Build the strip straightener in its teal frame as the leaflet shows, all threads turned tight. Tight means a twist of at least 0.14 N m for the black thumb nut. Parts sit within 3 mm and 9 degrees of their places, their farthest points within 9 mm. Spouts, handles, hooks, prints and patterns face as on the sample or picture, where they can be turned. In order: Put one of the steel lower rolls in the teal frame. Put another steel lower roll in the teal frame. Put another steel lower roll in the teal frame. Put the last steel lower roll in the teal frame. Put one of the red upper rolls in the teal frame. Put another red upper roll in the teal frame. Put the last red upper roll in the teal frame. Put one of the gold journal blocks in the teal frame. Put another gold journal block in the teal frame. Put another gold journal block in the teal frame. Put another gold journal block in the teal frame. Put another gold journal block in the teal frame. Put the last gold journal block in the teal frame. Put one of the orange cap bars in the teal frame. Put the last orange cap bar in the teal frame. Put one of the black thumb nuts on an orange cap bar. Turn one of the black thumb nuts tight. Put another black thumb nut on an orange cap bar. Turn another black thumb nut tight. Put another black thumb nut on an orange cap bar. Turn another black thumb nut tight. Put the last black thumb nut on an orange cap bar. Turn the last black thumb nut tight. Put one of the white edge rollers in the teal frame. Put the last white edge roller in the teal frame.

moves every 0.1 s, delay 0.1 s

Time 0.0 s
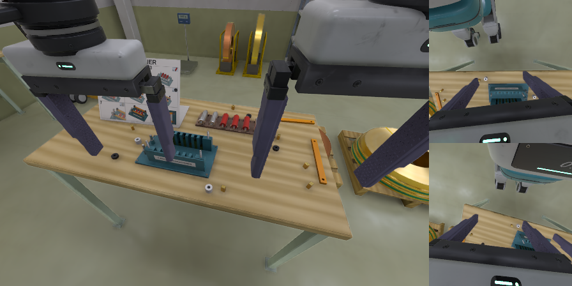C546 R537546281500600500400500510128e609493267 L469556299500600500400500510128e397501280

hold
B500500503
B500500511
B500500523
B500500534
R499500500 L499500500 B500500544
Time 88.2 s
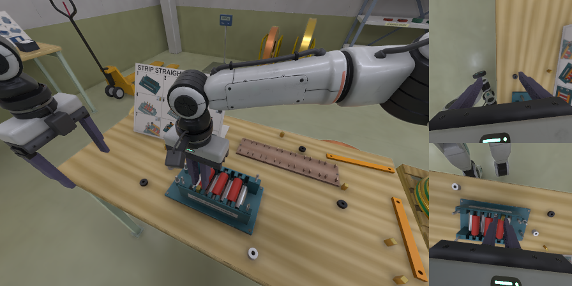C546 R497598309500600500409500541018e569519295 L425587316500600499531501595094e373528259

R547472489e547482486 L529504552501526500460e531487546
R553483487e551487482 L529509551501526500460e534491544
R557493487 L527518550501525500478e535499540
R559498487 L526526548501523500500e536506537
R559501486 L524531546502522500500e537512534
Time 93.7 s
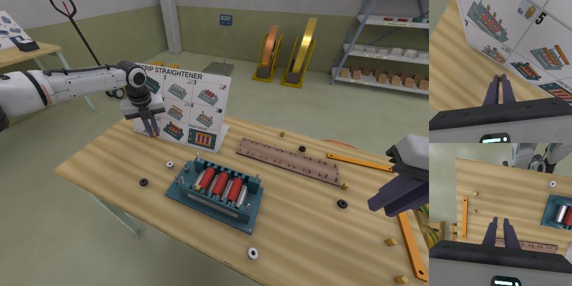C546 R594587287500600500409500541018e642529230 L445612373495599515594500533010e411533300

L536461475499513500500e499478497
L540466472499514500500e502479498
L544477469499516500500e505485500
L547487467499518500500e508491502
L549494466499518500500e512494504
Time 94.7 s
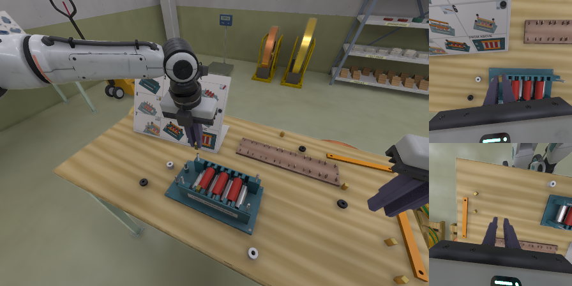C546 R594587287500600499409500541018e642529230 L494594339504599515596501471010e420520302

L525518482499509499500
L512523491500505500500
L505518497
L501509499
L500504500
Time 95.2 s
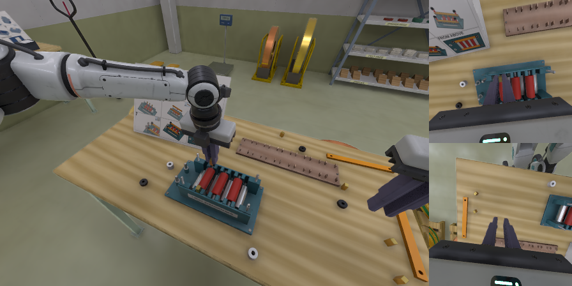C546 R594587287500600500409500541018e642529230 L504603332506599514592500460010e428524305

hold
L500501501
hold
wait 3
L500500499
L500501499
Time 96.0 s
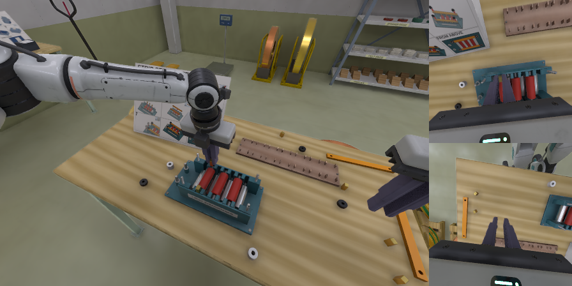C546 R594587287500600500409500541018e642529230 L504604332506599514592500460010e428525305

L500502500500501499500
L500503500
L500503500
L500504500
L500504500
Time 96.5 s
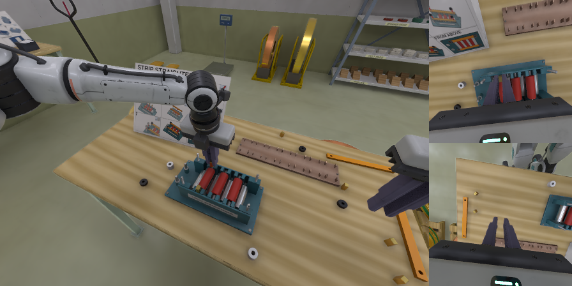C546 R594587287500600500409500541018e642529230 L504605332507599514591499459010e427525305

L500505500
L500505500500500500510
L500504500500500500508
hold
hold
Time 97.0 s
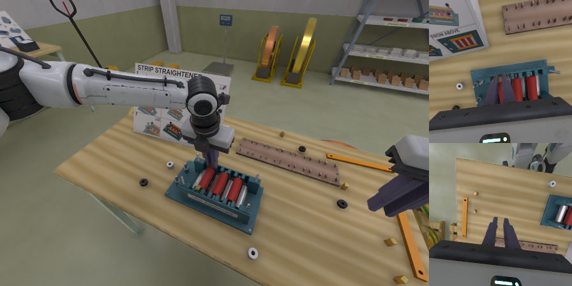C546 R594587287500600500409500541018e642529230 L504608332507599514591499459010e427527306

hold
hold
hold
hold
R503502500500498500506 L500496500
R508506498500496500500 L499491500
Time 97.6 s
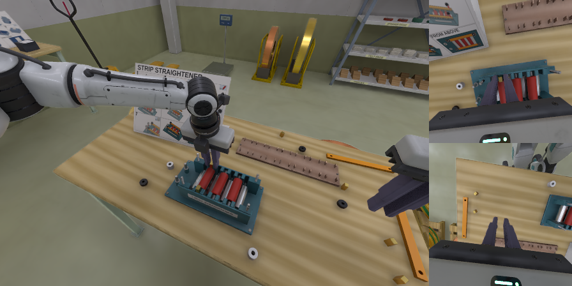C546 R594587287500600500408500540018e642529230 L504608332507599514591499459018e427527306

R519516495500491500500 L496479499500499500500
R529525493500485500500 L491467496
R536531492500482500500 L477462490498498501500e479479490
R538534491500481500500 L463464486497496502500e467478484
R538537491500481500500 L452475482497495501500
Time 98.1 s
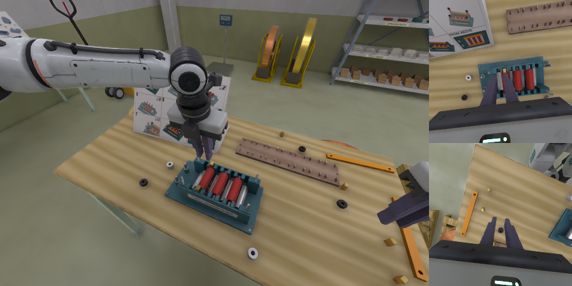C546 R606598284499600499402500520024e643535219 L498595330506599513592499461018e421520303

R536537492501482499500 L446486479497495501500
R528534494501485499500 L444494478496495502500
R520528495500489499500 L443499477496494502500
R511518498500494499500 L442501477496494502500e456506464
R503508500 L442501477496494502500e459507460
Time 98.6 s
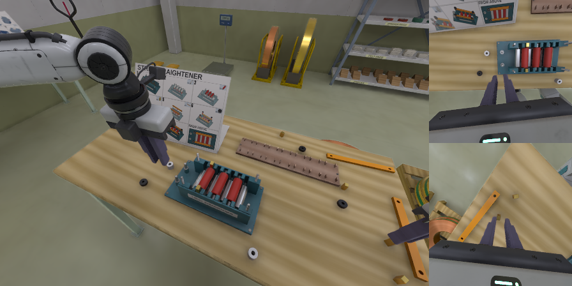C546 R624617280500600499401500489024e642538208 L466587317503600508596499471018e396519288

R500503500 L442501477496494502500e461511456
L443501477496495502500
L448501479496495501500
L455501482496495501500
R500500500 L469501488
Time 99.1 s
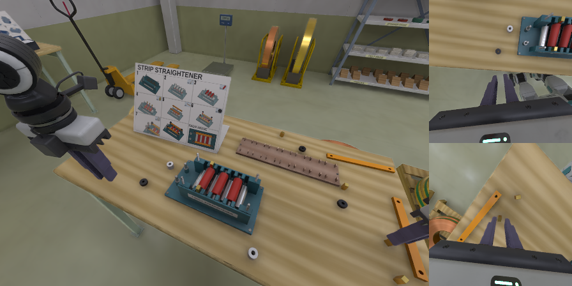C546 R624619280500600499401500489024e642538208 L437587306502600502598499481018e376526264

L483501493
L493500497499499501500
hold
hold
hold
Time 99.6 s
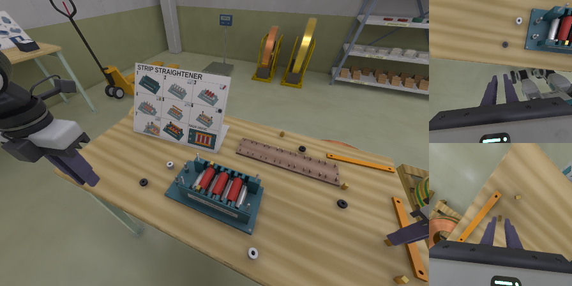C546 R624619280500600499401500489024e642538208 L430587303501600500599499483018e372529256

R500504500
R501508500
R502511500
R501512500
R500510500
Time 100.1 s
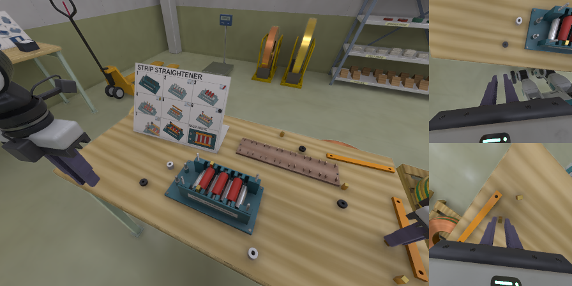C546 R625622280500600499401500489024e642538209 L430587303500600500599500484018e372529256

R500507500
hold
R500501500
R500500500500500500476
hold
hold
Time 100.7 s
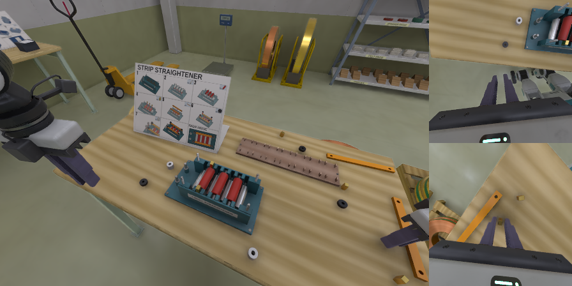C546 R625625279500600499401500489024e642538210 L430587303500600500599500483018e372529256

hold
hold
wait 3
R500497500
R499491501
R494479503500501500500
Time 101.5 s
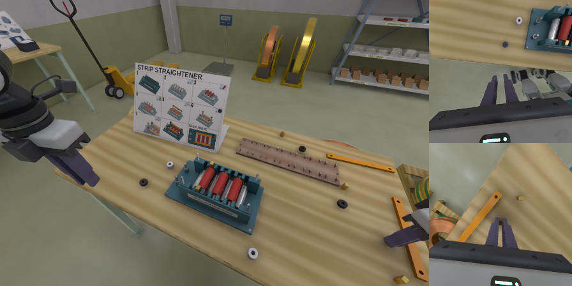C546 R624624280500600499401500489010e642538210 L430587303500600500599500483018e372529256

R487468506500502500500
R475462511500504500500
R465461515500505500500
R460462517500506500500
R457466518499506501500e499484539 Le501500500
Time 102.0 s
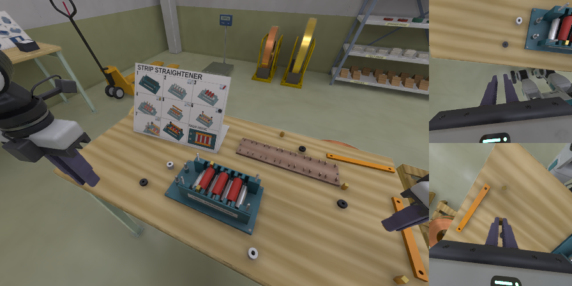C546 R612605285501600500400501496010e643536215 L430587303500600500599500484018e372529256

R454473519499507501500e496479545
R451480521500508500500
R448490522500508501500
R447497523500508501500
R446500523500508501500
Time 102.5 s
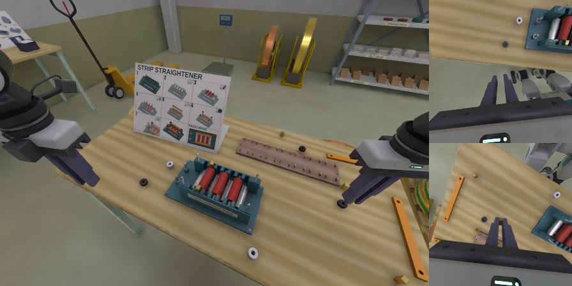C546 R585594296501600499400501510010e639526241 L430587303500600500599500484018e372529256

R446500524501508501500e472485550
R446500524501508501500
R447500524501508501500
R446501523501508501500
R446501523501508501500e457494538
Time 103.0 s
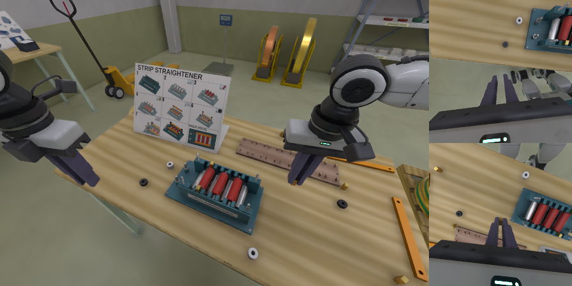C546 R555594309501600499403501525010e621519270 L430587303500600500599500483018e372529256

R447500524501508501500e454495534
R449502523501508501500e455500529
R457508519500507501500e461503522
R468514515501505501500
R482520509
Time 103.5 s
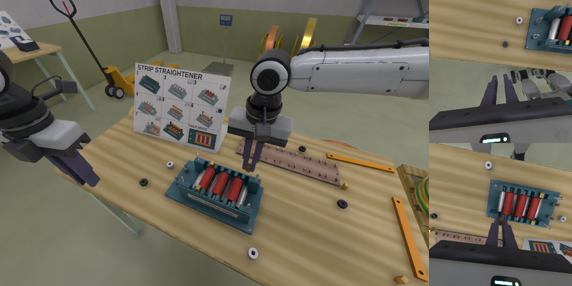C546 R528597321500600499408501538010e597518288 L430587303500600500599500483018e372529256

R493522504501501500500
R499515502
R500507501
R501503500
R501502500
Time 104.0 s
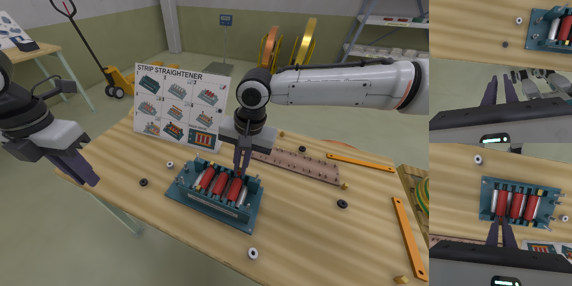C546 R525604322500600500408500540010e591522291 L430587303500600500599500483018e372529256

hold
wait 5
R501501499
R501502499
R500503500
R500503500
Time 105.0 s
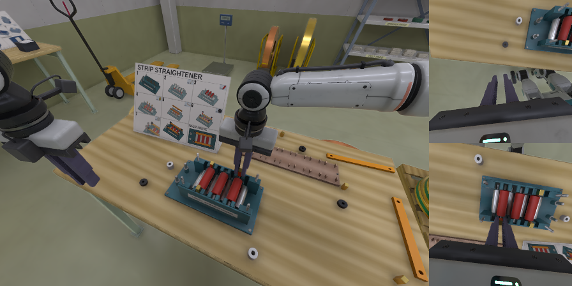C546 R525605322500600500408500540010e592523291 L430587303500600500599500483018e372529256

R500503500
R500504500
R500505500
R500505500500501501510
R500504500500500501508
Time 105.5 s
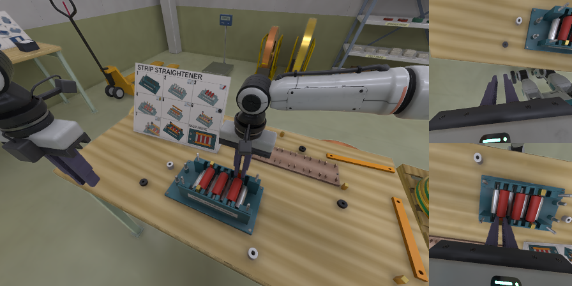C546 R525607322500600500408500540010e592524291 L430587303500600500599500483018e372529256

R500502500500500500500
hold
hold
hold
hold
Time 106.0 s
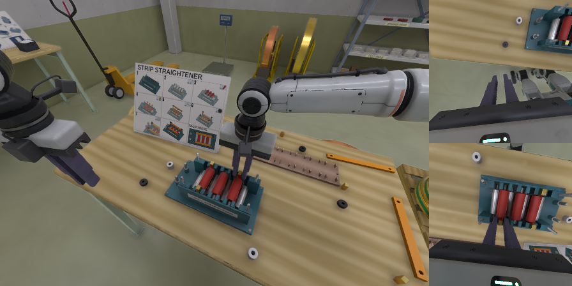C546 R525609322500600500409500540018e592525291 L430587303500600500599500483018e372529256

R500496500
R501491500500500500510
R504481500500498500500
R509474500500495500500
R523476500500489500500e519487489
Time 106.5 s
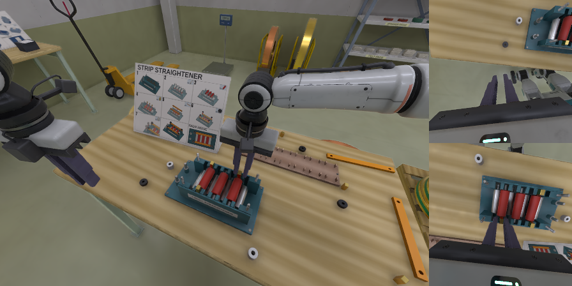C546 R526604322500600500408500539022e593523290 L430587303500600500599500483018e372529256

R538483499500482500500e531491483
R550491499500477500500e538499479
R556497500499474500500e539504476
R558501499499473499500e538506473
R558501499500472499500e535508472
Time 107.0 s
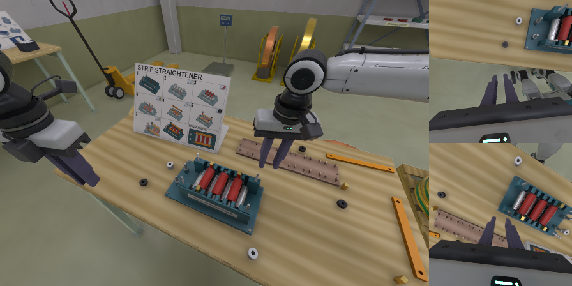C546 R548596322499600500400499505028e610520281 L430587303501600500599499483018e372529256

R558500500500472499500e533508470
R559502499500472499500e528505470
R557506499500472499500
R556511500500473500500
R554520500500474499500
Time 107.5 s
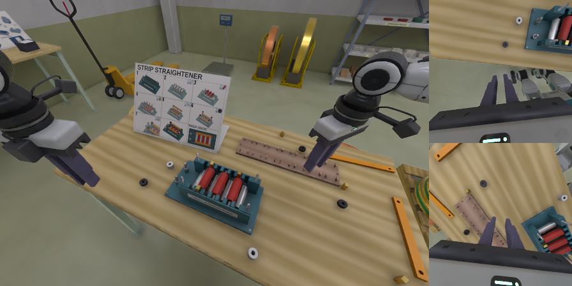C546 R580597322500600500411500454028e628524264 L430587303501600500599499483018e372529256

R552526500500475499500
R550529500500475499500
R548530500500477499500e508508485
R539529500500481499500
R528524500501486500500
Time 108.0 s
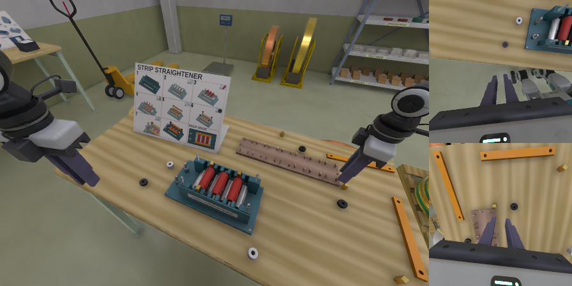C546 R609611321500600499442499418028e635531253 L430587303501600500599499483018e372529256

R515515500501492500500
R505506500
R500502500500500499500
hold
R500501500
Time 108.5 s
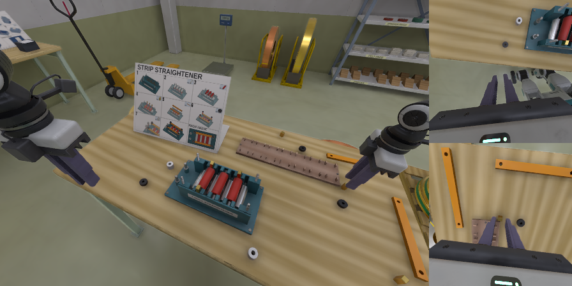C546 R617619321500600500454500411028e636534251 L430587303500600500599500484018e372529256

hold
hold
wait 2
R500503500500501500497
R500507501500502500500
R501511501500504500500
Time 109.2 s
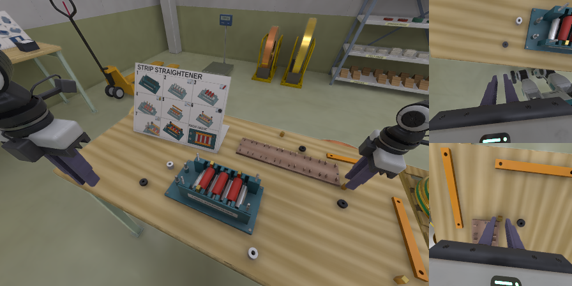C546 R617619321500600500453500412028e636534251 L430587303500600500599500483018e372529256

R501512501500505500500
R500510500
R500506500
R500503500
hold
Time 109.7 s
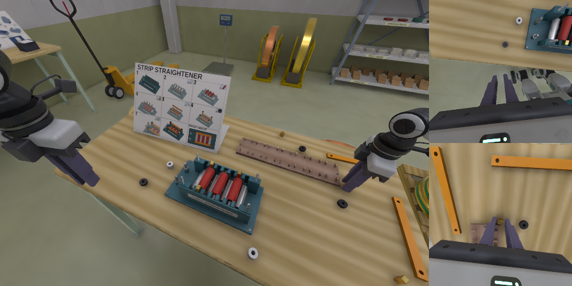C546 R617625321500600500448500414025e635536252 L430587303500600500599500483018e372529256

hold
R500500500500500500475
hold
hold
hold
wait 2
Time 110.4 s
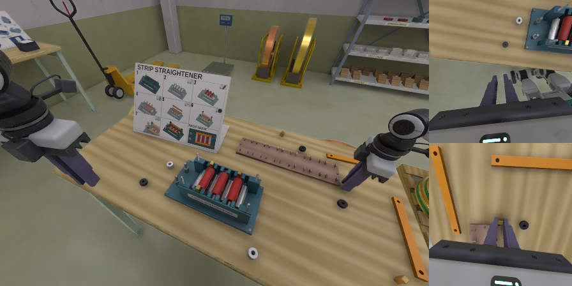C546 R617625321500600500448500414014e635536252 L430587303500600500599500483018e372529256

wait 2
R500497500
R499491500
R498479500
R494468501
R481461501
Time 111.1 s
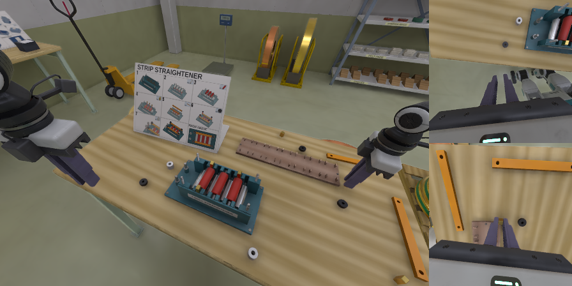C546 R616618322500600500448500414013e636534251 L430587303500600500599500483018e372529256

R467459502500499500500e495484509
R456463502500498500500e492483514
R449470503499498500500e488485520
R444481503499498500500
R440490504500498501500
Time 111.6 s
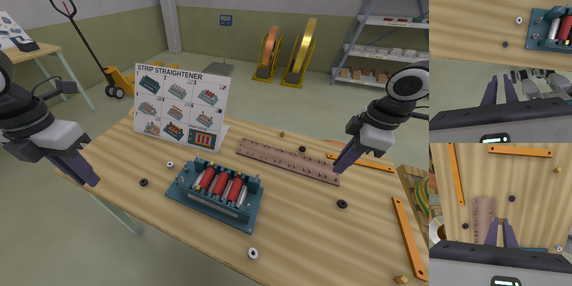C546 R594599323501600500451500413013e632527257 L430587303500600500599500483018e372529256

R439497503500497501500
R439499503500497501500e473494532
R439500503500498500500e469492532
R439500504500498500500e466496532
R439500504500498501500e462498531
